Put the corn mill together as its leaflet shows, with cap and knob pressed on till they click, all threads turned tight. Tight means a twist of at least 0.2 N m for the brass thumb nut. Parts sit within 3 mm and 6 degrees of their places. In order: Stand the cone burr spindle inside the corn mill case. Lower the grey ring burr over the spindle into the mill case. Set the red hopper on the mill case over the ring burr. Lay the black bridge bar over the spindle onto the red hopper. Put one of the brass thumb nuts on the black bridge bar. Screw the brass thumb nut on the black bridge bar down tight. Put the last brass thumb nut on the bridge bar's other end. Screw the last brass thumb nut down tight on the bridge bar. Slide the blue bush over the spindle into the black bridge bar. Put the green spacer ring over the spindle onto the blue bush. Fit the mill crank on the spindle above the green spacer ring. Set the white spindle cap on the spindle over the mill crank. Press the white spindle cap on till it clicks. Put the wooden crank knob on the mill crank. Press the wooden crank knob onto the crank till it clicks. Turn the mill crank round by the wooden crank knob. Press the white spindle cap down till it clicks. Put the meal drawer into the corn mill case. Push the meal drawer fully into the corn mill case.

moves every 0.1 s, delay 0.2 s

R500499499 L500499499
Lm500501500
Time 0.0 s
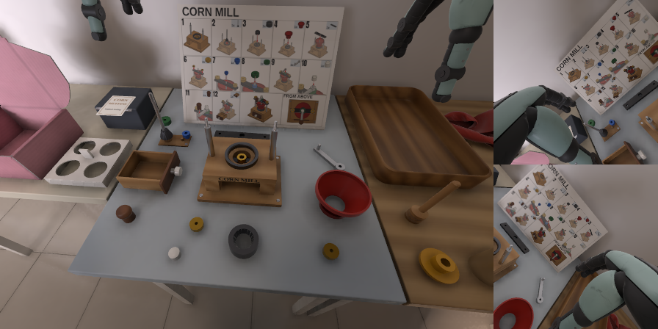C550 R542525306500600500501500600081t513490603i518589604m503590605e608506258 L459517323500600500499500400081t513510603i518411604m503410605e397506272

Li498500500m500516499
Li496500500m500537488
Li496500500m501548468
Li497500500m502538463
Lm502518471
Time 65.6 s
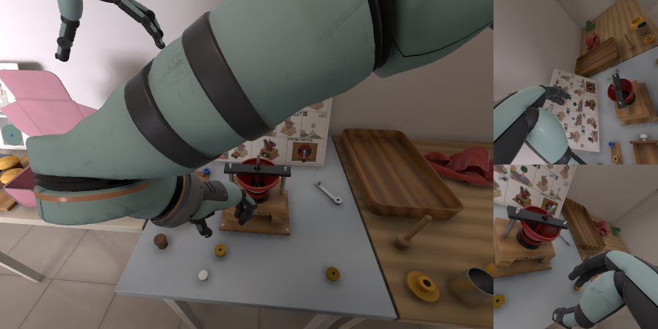C543 R488572294501600500587499549042t513512604i520567606m505566605e532494276 L449522334500600500413500451081t513525595i518396595m503396596e391522281

R501499498t500499500i500501500m500501500
R500504499500496500500
R499510502499491500500
R498516506500486501500
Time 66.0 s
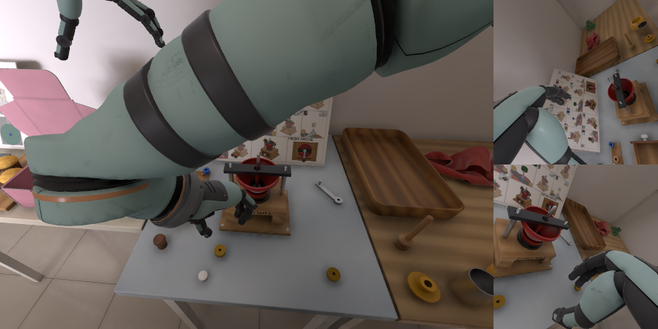C543 R488573294501600500586499551043t513512605i520567606m505567605e531494276 L449521334500600500413500451081t513525595i518396595m503396596e391522280

R497521508500484501500
R497522507500483500500
R496522506501483500500
R496522505500483501500
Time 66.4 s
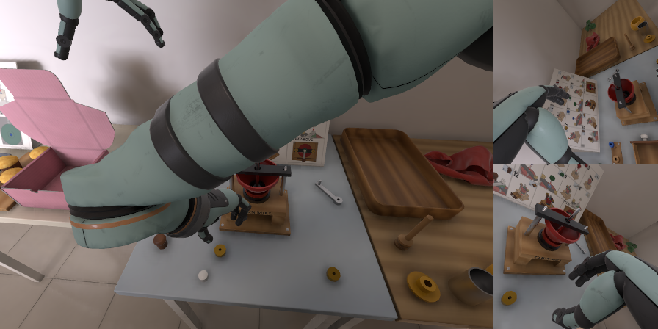C543 R486582297501600500572500569043t513511605i520568606m505567605e531499279 L449521334500600500413500451081t513525595i518396595m503396596e391522280

R497521506500483501500
R498522506500482501500
R497522506500482501500
R497522506501483500500
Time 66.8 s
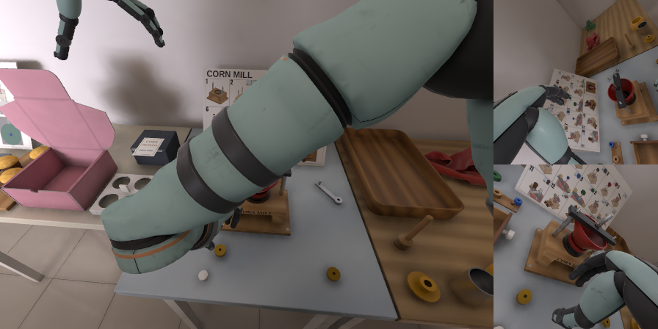C543 R484593300500600500551500586043t513511605i520568606m505567605e531504283 L449521334500600500413500451081t513525595i518396595m503396596e391522280

R497522506501483500500
R497522505500483501500
R497522504500484501500
R498519504500486501500
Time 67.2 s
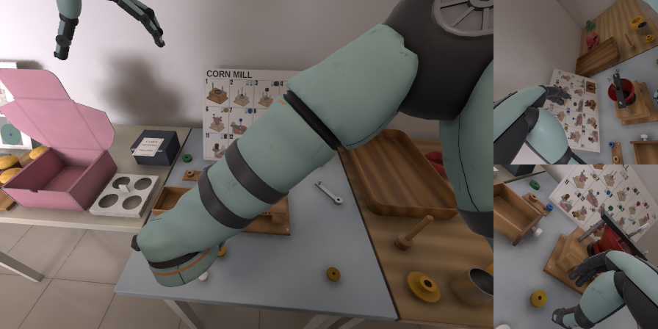C543 R482603303500600500527500596043t513511605i520568606m505567605e531510287 L449521334500600500413500451081t513525595i518396595m503396596e391522280

R500514502500489500500
R501507500500493500500
hold
hold
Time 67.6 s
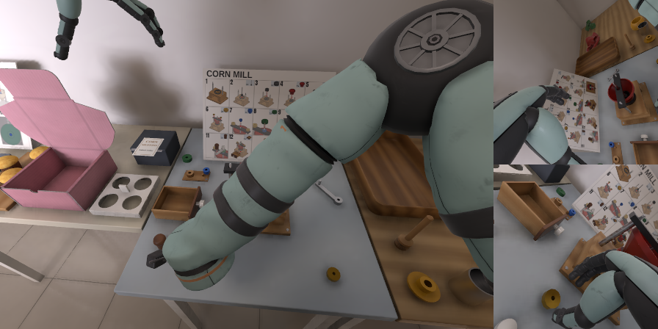C543 R481610304500600499510501599043t513511605i520568606m505567605e531514289 L449521334500600500413500451081t513525595i518396595m503396596e391522280

hold
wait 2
R501498500
hold
hold
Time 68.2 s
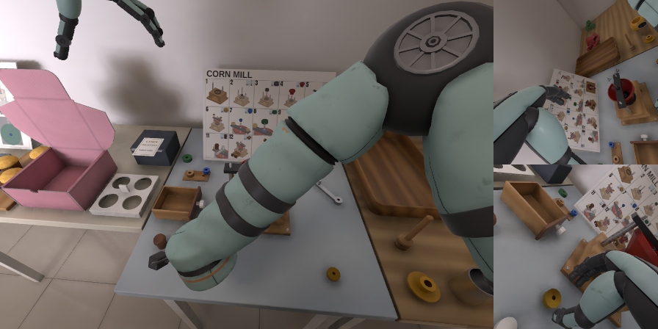C543 R481610305500600499510501600043t513511605i520568606m505567605e531514289 L449521334500600500413500451081t513525595i518396595m503396596e391522280

R500506499
R499514499
R499518500
R500518500501501501500
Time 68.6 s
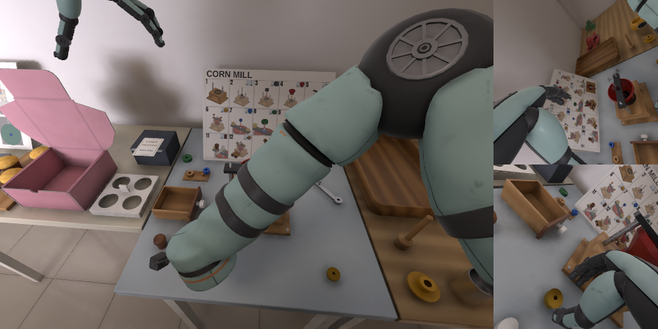C543 R481614305500600499510501600043t513511605i520568606m505567605e530516290 L449521334500600500413500451081t513525595i518396595m503396596e391522280

R501513499
R501507499
hold
hold
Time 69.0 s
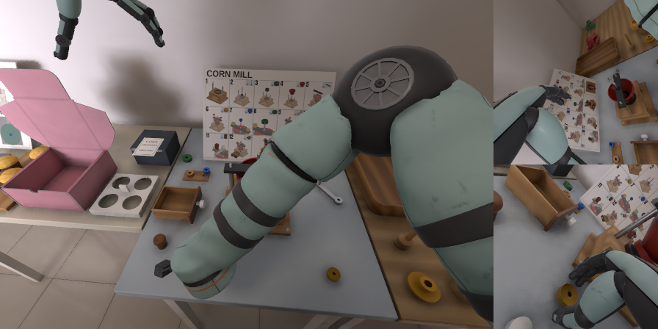C543 R481620305499600500511500599043t513511605i520568606m505567605e528521291 L449521334500600500413500451081t513525595i518396595m503396596e391522280

hold
Rt500505500i500494500m500495500
hold
Rt500505500m500495500
Rt500504500i500493499m500495500
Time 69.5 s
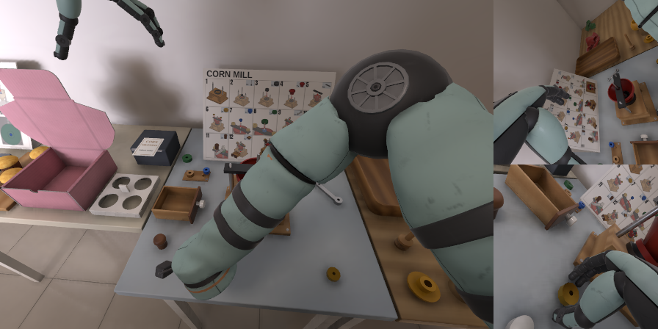C543 R481620305499600500511500599037t513514605i520564606m505564605e528521291 L449521334500600500413500451081t513525595i518396595m503396596e391522280

Rt500504500i500493499m500495500
Rt500504500i500493500m500495500
Rt500504500i500495500m500495500
Rt500504500i500495500m500495500
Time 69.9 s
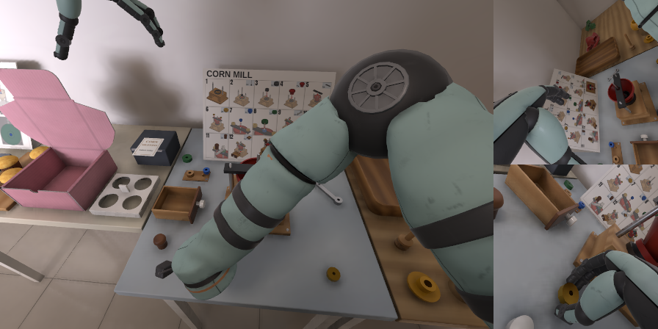C543 R481620305499600500511500599026t513519605i520557605m505558605e528521291 L449521334500600500413500451081t513525595i518396595m503396596e391522280

Rt499500500i500499500m500495500
Rt500501500i499498500m500499500
Rt500507499i499497499m500498499
Rt501513497i499494498m500497498
Rm500496498
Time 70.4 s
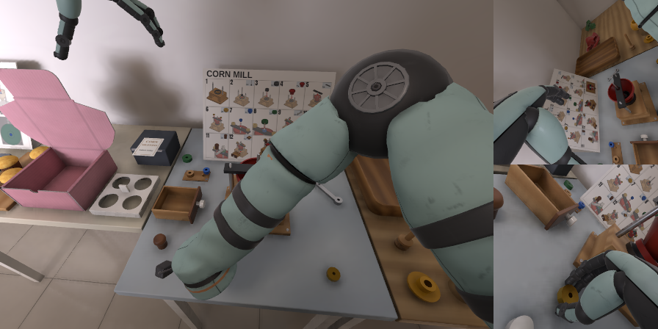C543 R481620305499600500511500599024t513518605i520554606m505555606e528521291 L449521334500600500413500451081t513525595i518396595m503396596e391522280

Rt501512497i499494498m500495498
R501491499500499500500i499493498m500494498
R501478499500497500500
R503465501500494500500
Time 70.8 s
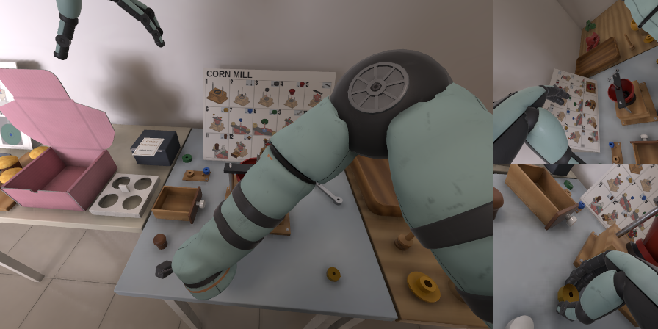C543 R481620305499600500511500599021t513521605i520554605m505555605e528520291 L449521334500600500413500451081t513525595i518396595m503396596e391522280

R506455503500490500500t501512497
R509450506500488500500t501513497i499493498m500494498
R513450509500488500500t501515496i498492498m500493498
R517453512500488499500
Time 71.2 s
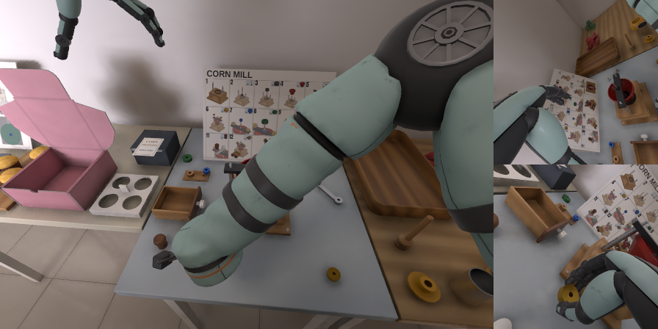C543 R483604306499600500499500600021t513521604i521554605m505555605e539507288 L449521334500600500413500451081t513525595i518396595m503396596e391522280

R520455515500488499500
R524458518500488500500
R528461520500488500500
R531465523500488500500
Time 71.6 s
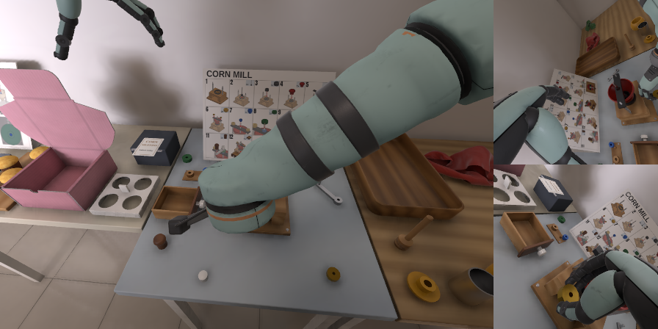C543 R490584312500600500480500598021t513521604i520554606m505555606e559496282 L449521334500600500413500451081t513525595i518396595m503396596e391522280

R533469525500488500500
R535474527500487499500
R537481528500487499500
R535494527500488500500
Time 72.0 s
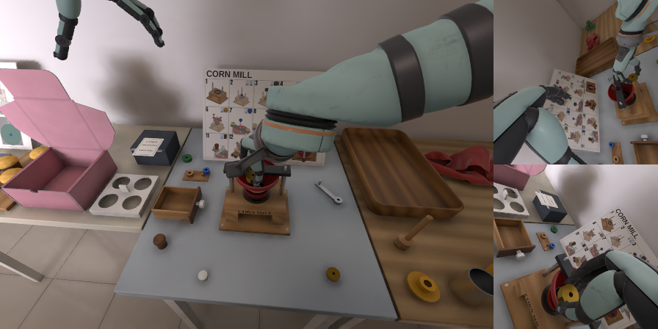C543 R503569323500600500462500593021t513521604i520554606m505555606e579496276 L449521334500600500413500451081t513525595i518396595m503396596e391522280

R531509523501489500500
R522518516501492499500
R510522507500495499500
R502517501500497500500
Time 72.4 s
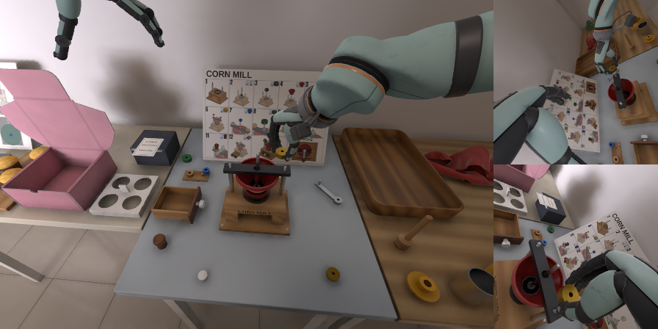C543 R517570335500600500447500585021t513521604i520554606m505555606e590503276 L449521334500600500413500451081t513525595i518396595m503396596e391522280

R500507498
hold
hold
hold
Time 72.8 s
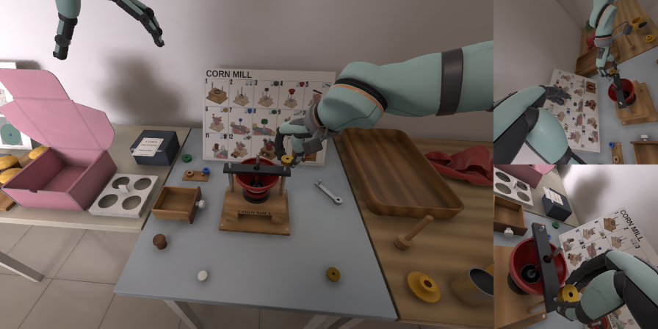C543 R519576336500600500443500582021t513521604i520554606m505555606e591506278 L449521334500600500413500451081t513525595i518396595m503396596e391522280

R500499498
R499500498
R499503498
R500505498
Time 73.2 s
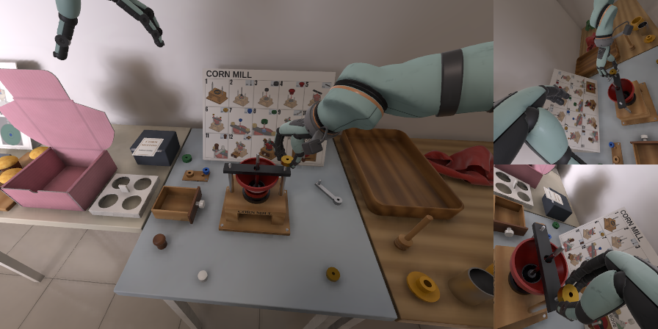C543 R519576335500600500444500583021t513521604i520554606m505555606e590506278 L449521334500600500413500451081t513525595i518396595m503396596e391522280

R500506498
R500506499
hold
hold
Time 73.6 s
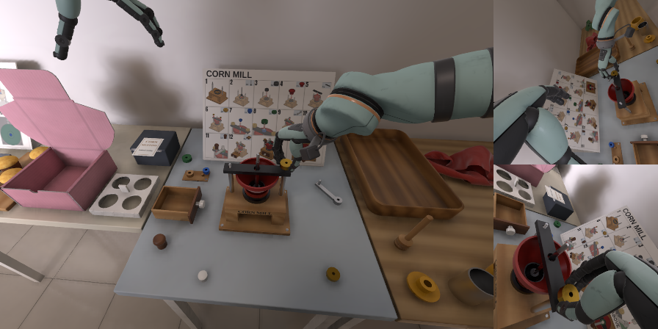C543 R518579335500600500444500583021t513521604i520554606m505555606e590507279 L449521334500600500413500451081t513525595i518396595m503396596e391522280

hold
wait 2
R501498498500511500500t502517495i499490497m499491496
R501499498500524500500t502518495m499490496
R500499498500537499500
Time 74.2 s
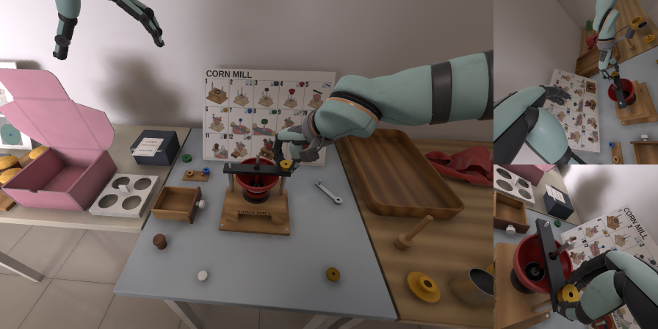C543 R518579335500600500446500584021t513521604i520554606m505555606e589506279 L449521334500600500413500451081t513525595i518396595m503396596e391522280

R500498498500547499500
R500498498501551500500
R500499498501552500500e451489508
R500498498500553499500
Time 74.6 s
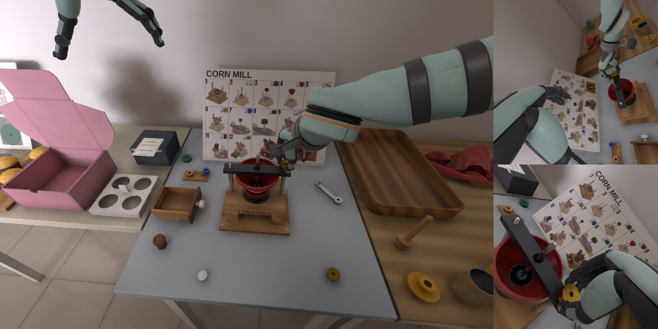C543 R519579335500600499502501600020t512522604i521554606m505555606e576501281 L449521334500600500413500451081t513525595i518396595m503396596e391522280

R500498498500553499500
R500499498500552499500
R500498498500552500500
R500498498501552500500
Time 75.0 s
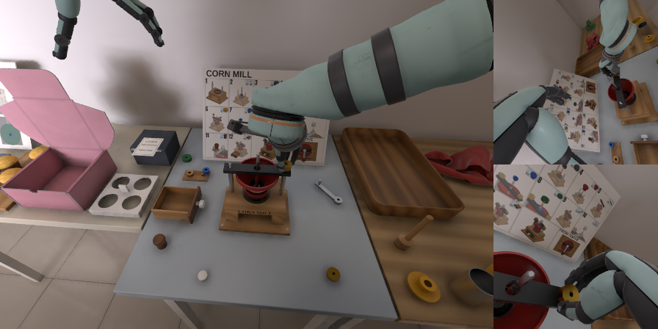C543 R519579336500600500572500569020t512522604i521554606m505555606e556500285 L449521334500600500413500451081t513525595i518396595m503396596e391522280

R500498498500553499500
R500498498500553500500
R500499498501552500500
R500498498500552500500
